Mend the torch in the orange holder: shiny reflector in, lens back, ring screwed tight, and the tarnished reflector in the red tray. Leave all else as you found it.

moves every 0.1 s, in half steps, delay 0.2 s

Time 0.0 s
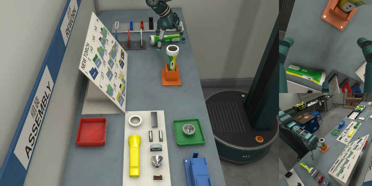C546 R527688522500600500400500500148t500416653i573542653m427542653e570606529

hold
R485492498502514506500t500506500i495497500m505497500
R461482494502534514500t500512500i490494500m510494500
R450466491502560516500t500511500i490494500m510494500
R451450488503584512500t500509500i491495500m509495500
R469442485502600508500t500506500i491495500m509495500
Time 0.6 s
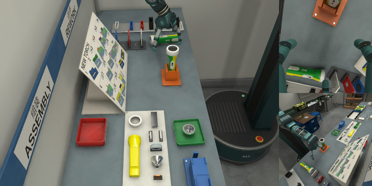C546 R520684521493600502403492524130t500427653i563537653m437537653e570606530

R492438484501606504500t500505500i491495500m509495500
R511444480498608499500t500505500i491495500m509495500
R516452475495608497500t500507500i491495500m509495500
R510466468495608497500t500508500i491495500m509495500
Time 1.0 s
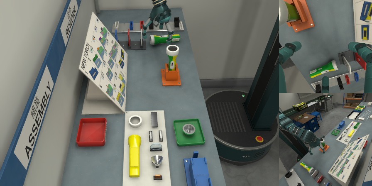C546 R517672518494599509446489584109t500434653i553531653m447531653e576614532

R497476457494606500500t500508500i496498500m504498500
R488486447492606500500t500508500i496498500m504498500
R486496440492604502500t500504500i500500499m500500499
R489500435495598503500t500503500i489494499m511494499
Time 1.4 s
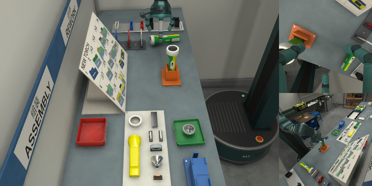C546 R517666509501600506521494598091t500444653i546527653m454527653e584621530

R494500429495592503500t500498500i499499500m501499500
R497500433495578505500t500503499
R500500444495558505500
R501500465497536503500
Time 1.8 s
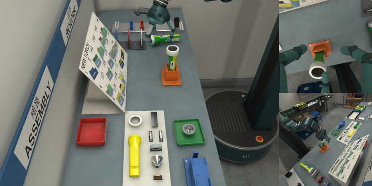C546 R515666495501600501577498564084t500446653i542524653m458524653e589625523

R500502485
hold
hold
hold
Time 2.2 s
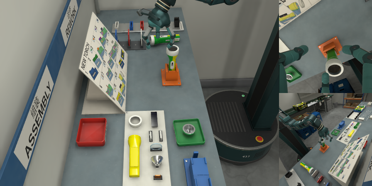C546 R515666490500600500586500551085t500449652i544525653m456525653e590625520

hold
B498500500
B489500500
B474500501
B462500501
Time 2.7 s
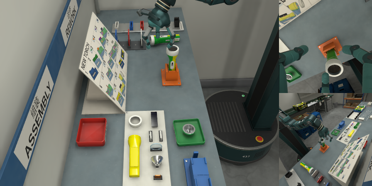C546 R515666490500600500586500552085t500449652i544525653m456525653e592625520

B460500501
B467500501
B483500501
hold
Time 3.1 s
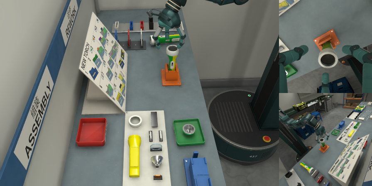C546 R531666490500600500586500552085t500449652i544525653m456525653e607625520

hold
hold
hold
hold
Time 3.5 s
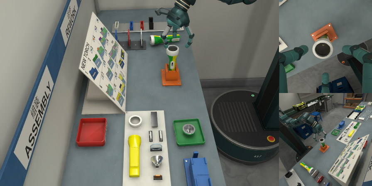C546 R532667489500600500585500552085t500449652i544525653m456525653e608625520

hold
hold
hold
hold
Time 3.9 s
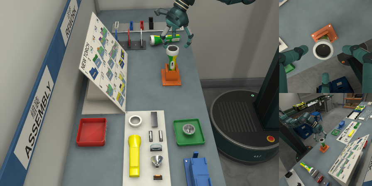C546 R534665489500600500585501552085t500449652i544525653m456525653e608625520

hold
R498506499503502495500t500505501i496498500m504498500
R493516496507502488500
R486522495510502485500t500505500i496497500m504497500
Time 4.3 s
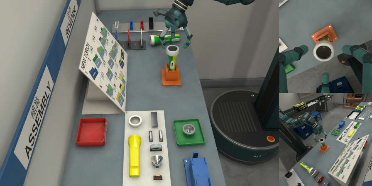C546 R532667490500600500586500552085t500449652i544525653m456525653e607624519

R484526496510502485500t500505500i496497500m504497500
R489526497509502485500t500505500i496497500m504497500
R497522497509500485500t500505500i495497500m505497500
R499518498507500488500t500505500i495497500m505497500
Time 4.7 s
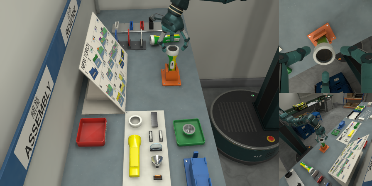C546 R530671489512599507586486550072t500456653i539522653m461522653e600617516

R500514500506500490500t500505500i495497500m505497500
R500510500504500493500t500505500i495497500m505497500
R500506500t500505500i495497500m505497500
Rt500505500i495497500m505497500
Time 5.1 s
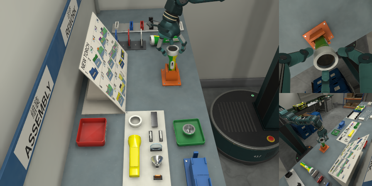C546 R530675489521597512584476549059t500462653i533519653m467519653e595610513

Rt500501499i498499499m502499499
Rt500509497i488493496m512493496
R500502500500496500500t500517494i478487490m522487490
R498500501500484500500t500523491i472484486m528484486
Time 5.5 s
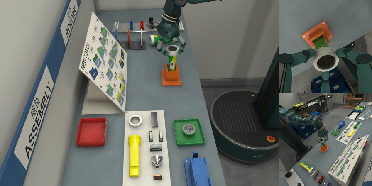C546 R530675489521597512584475549054t500465652i531518653m469518653e595610513

R500500500500464500500t500521492
R502500499500430500500
R504498499502400499500
R504498499502386499500
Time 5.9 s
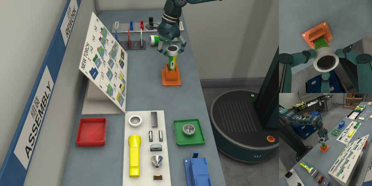C546 R530676489518597516573476564050t500467651i529517652m471517652e594610513

R504498499499382498500
R502498501499384498500
R503498503500384500500
R503498503500384500500
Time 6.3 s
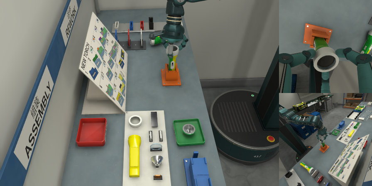C546 R531676488501597525503475597050t500467651i529517652m471517652e592607513

R503498503502382499500
R501498504502384501500
R501498504502384501500
R499498504502382499500
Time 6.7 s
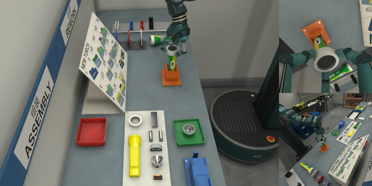C546 R531675489482597517430475567050t500467651i529517652m471517652e590604513

R499498504502382499500
R497498505501384502500
R495498505501384502500
R495498503501384504500
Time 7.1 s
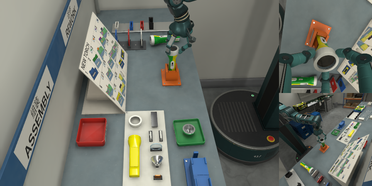C546 R531675489476597497404475491050t500467651i529517652m471517652e589601511

R494498502501384504500
R494498502501384504500
R494498500501382502500
R492498500501382502500
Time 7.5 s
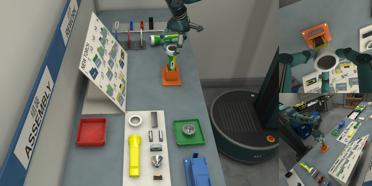C546 R531675489486597479443475422050t500467651i529517652m471517652e590602511

R493498498501382504500
R495498497499384504500
R495498497499384502500
R495498497500384500500
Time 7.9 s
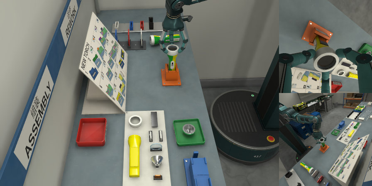C546 R531675489506597476522475406050t500467651i529517652m471517652e592606511

R497498497500384500500
R499498496498384501500
R499500496498386501500
R499500498498400501500
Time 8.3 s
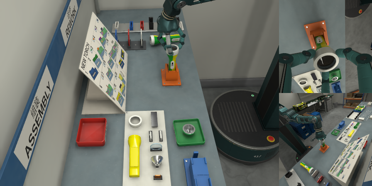C546 R530675489522597488585475454050t500467651i529517652m471517652e594608512

R501498498498420501500
R502498499500454500500
R501500502500484500500
R501500502i472485487m527486487
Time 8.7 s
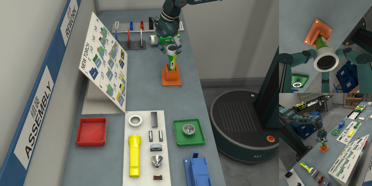C546 R530675489524597504596475516050t500467651i529517652m471517652e595609513

Ri472485487m527486487
Ri472485487m528486487
Ri472485487m528486487
R502498501i472485487m528486487
Ri472485487m528486487
